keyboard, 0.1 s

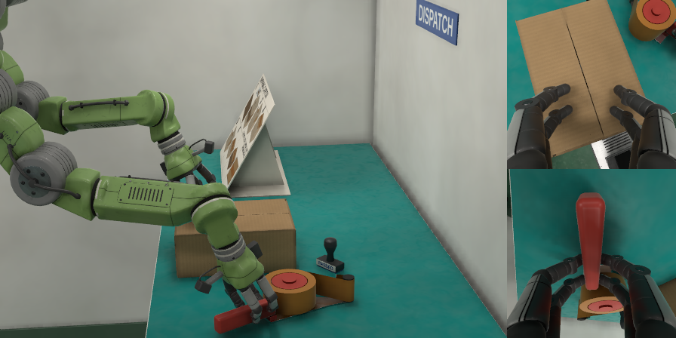R -10 730 1294, 31 93 21, -56 -1 83, 15, tips 18 -15 146, 18 16 146, -18 16 146, -18 -15 146. L -126 637 1597, 43 90 -12, -27 0 -96, 63, tips 19 40 147, 18 -39 147, -18 -38 147, -18 38 147. Base. Camera 765, -1 32 95, 100 2 0

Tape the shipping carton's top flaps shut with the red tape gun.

R> r6 x15
